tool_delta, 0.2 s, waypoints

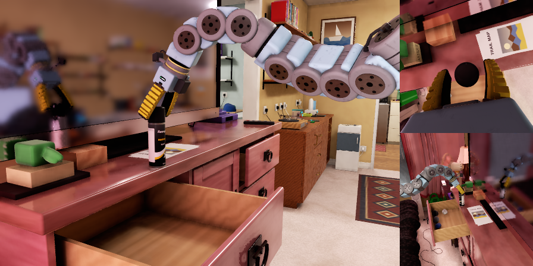R -123 84 882, -46 86 25, 47 0 88, 71. Base. Camera 1262, 0 15 99, 100 0 0

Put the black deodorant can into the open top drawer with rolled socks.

R500501501500500500502 B500500500
